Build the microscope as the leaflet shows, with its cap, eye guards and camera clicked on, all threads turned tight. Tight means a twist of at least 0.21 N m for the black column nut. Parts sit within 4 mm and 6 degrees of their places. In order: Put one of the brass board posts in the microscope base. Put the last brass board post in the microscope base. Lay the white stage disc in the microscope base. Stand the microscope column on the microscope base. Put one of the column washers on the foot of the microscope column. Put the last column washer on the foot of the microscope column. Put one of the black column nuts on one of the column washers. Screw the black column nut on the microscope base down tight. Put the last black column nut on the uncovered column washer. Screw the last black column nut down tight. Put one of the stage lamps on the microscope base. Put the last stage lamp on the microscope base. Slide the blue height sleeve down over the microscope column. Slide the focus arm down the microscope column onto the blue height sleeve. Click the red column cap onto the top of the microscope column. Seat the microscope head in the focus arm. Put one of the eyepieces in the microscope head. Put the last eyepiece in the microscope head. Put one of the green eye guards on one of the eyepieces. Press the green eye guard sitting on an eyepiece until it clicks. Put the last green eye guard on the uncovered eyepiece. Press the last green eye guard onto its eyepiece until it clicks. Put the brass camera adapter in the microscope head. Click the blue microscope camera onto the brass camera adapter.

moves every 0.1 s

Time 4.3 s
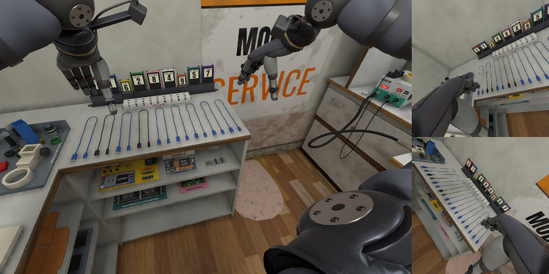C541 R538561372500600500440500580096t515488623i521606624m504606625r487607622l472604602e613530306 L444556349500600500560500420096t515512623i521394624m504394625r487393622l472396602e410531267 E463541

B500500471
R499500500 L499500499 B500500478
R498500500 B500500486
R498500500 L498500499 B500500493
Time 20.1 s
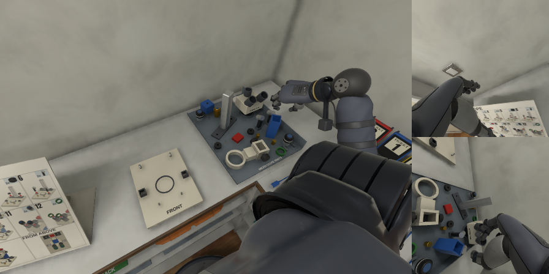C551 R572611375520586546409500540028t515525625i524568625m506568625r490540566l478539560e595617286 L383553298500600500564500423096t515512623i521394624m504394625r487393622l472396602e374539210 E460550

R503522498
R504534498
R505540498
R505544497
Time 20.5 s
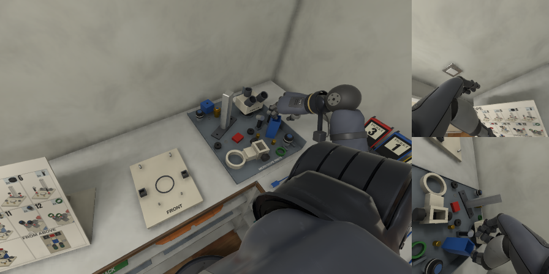C551 R573623374520586546409500540028t515525625i524568625m506568625r490540566l478539560e591621278 L384553298500600500564500423096t515512623i521394624m504394625r487393622l472396602e375539210 E460550

R505545497
R504545498e485510483
R503542498e486509487
R501533499e490506491
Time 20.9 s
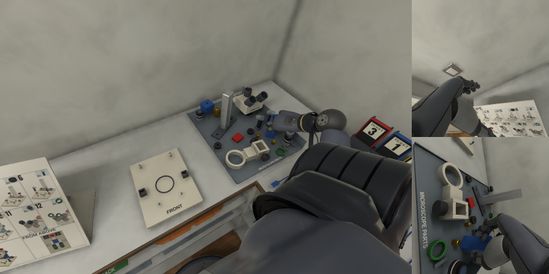C551 R575642373520586546408500540028t515525625i524568625m506568625r490540566l478539560e585625270 L384553298500600500564500423096t515512623i521394624m504394625r487393622l472396602e375539210 E460550

R501522499e494503494
R501511500e496501498
R500503500499500500500
R500500500
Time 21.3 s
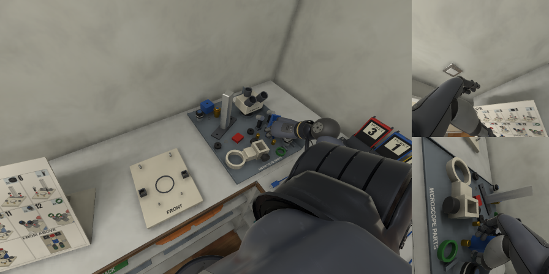C551 R575649373520587546408500540028t515525625i524568625m506568625r490540566l478539560e583626269 L384553298500600500564500423096t515512623i521394624m504394625r487393622l472396602e375539210 E460550

hold
R500501500
R500509500
R500518500
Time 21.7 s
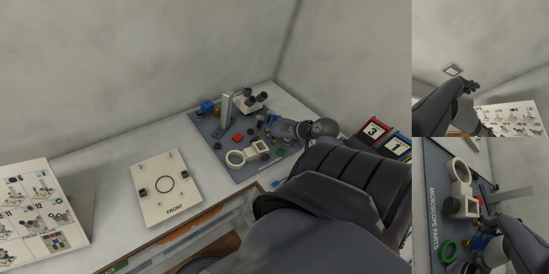C551 R575650373520587545408500540028t515525625i524568625m506568625r490540566l478539560e583626269 L384553298500600500564500423096t515512623i521394624m504394625r487393622l472396602e375539210 E460550

R500519500501500500500
R500515500
R500508500
hold
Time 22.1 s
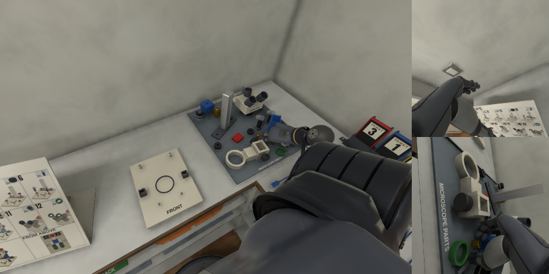C551 R575657373520586546408500540028t515525625i524568625m506568625r490540566l478539560e581627267 L384553298500600500564500423096t515512623i521394624m504394625r487393622l472396602e375539210 E460550

hold
Rt500505500i500497500m500496500
R500500500t500506500i500496500m500495500
Rm500495500
Rt500505500i500496500m500495500
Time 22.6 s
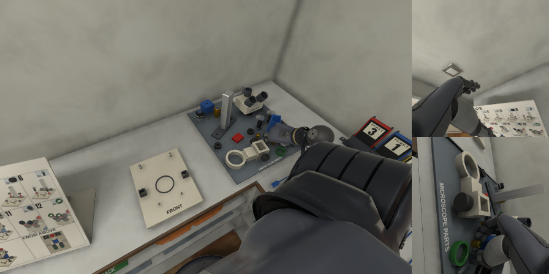C551 R575657373520586546408500540019t515530625i524564625m506564625r490540566l478539560e581627267 L384553298500600500564500423096t515512623i521394624m504394625r487393622l472396602e375539210 E460550

Rt500505500i500496500m500495500
Rt500505500i500496500m500494500
Rt500501500i500496501m500499500
Rt500500499i500496500
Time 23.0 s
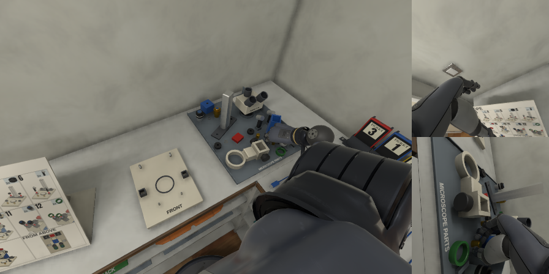C551 R575657373520586546408500540012t515533625i524560626m507560626r490540566l478539560e581627267 L384553298500600500564500423096t515512623i521394624m504394625r487393622l472396602e375539210 E460550

Ri500494500
Rt500504499i500498499m500497499
Rt501510498i499497499m500495498r500500499l501500498
Rt501514496i499497498m499494497r500500497l501500497
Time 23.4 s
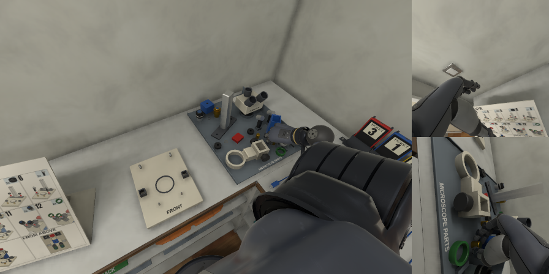C551 R575657373520586546408500540010t515533624i524557626m507559626r490540566l479539560e581627267 L384553298500600500564500423096t515512623i521394624m504394625r487393622l472396602e375539210 E460550

Rt501512497i499496499
Rr500500497l501500497
R500499500i499496498r500500497
R500495500t500510497i499495498m500494498r500500497l501500498
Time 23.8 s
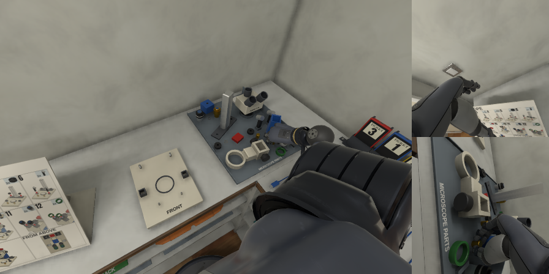C551 R575656373520586546408500540008t516535624i524557625m506559625r490540562l479539556e581627267 L384553298500600500564500423096t515512623i521394624m504394625r487393622l472396602e375539210 E460550

R500490500r500500497l500500498
R500486500t500511497m500493498l500500498
R500485500m500493497r500501497l500500498
R500487500l500501498
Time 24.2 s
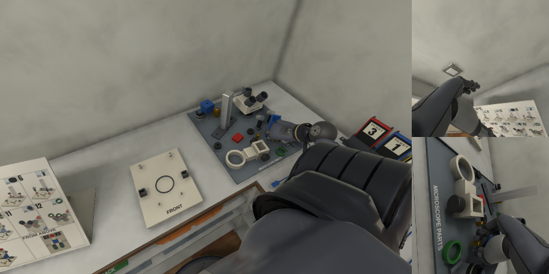C551 R575651373520586546408500540008t516535625i524557625m506559626r491540559l479539553e583626268 L384553298500600500564500423096t515512623i521394624m504394625r487393622l472396602e375539210 E460550

R500490500t500511496
R500494500t499512496m500493497r499501499l500501499
Rl500501499
Rr500501499
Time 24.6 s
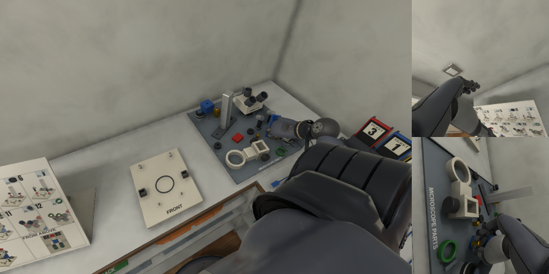C551 R575649373520586546408500540008t516536624i524557625m506559626r490541557l478541552e584625269 L384553298500600500564500423096t515512623i521394624m504394625r487393622l472396602e375539210 E460550

Ri499495498r500502499l500501499
R499498500t500513495m500492496e497502502
R497489500
R492480500
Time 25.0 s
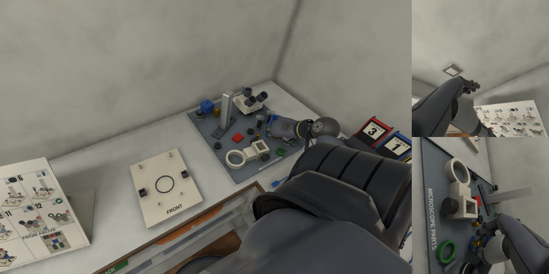C551 R574647373520586546408500540007t516536624i524556625m506559625r490543556l478542551e583626269 L383553298500600500564500423096t515512623i521394624m504394625r487393622l472396602e374539210 E460550

R479480500
R466486500499499500500
R455493499
R449497499500498500500e482510509
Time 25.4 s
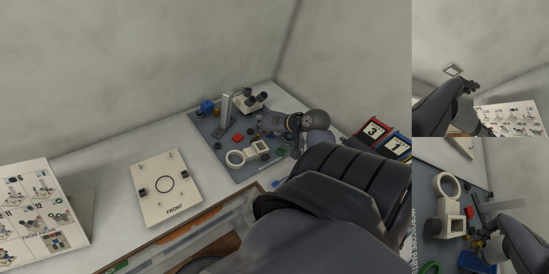C551 R564641373520587546408500540007t516536624i524556625m506559625r490543556l478542551e582627272 L383553298500600500564500423096t515512623i521394624m504394625r487393622l472396602e374539210 E460550

R446499499500498500500e478511510
R446498499499498501500e477510512
R446498499499498501500e477509513
R446499498499498501500e476509513
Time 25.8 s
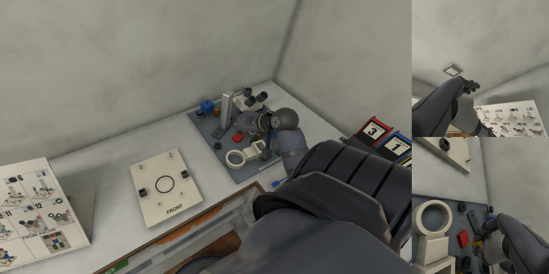C551 R539640373518587545407500537007t516536624i524556625m506559625r490543556l478542551e572631277 L384553298500600500564500423096t515512623i521394624m504394625r487393622l472396602e375539210 E460550

R447499495499497500500e474508511
R447498492500497500500e473508508
R448498488500498501500e482505507
R450498482499498501500t499513495e490502506
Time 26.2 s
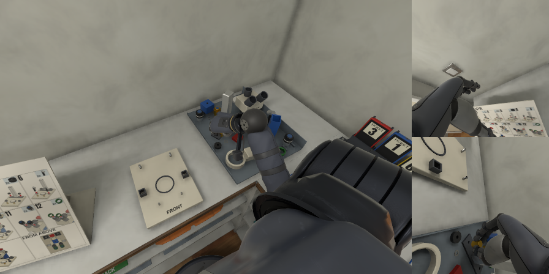C551 R516640370517588545406500534007t516536624i524556625m506559625r490543556l478542551e562634281 L384553298500600500564500423096t515512623i521394624m504394625r487393622l472396602e375539210 E460550

R453498477499497501500e489502502
R455499472499497501500e492502501
R458499467499497501500e499500503
R461498464e499500501
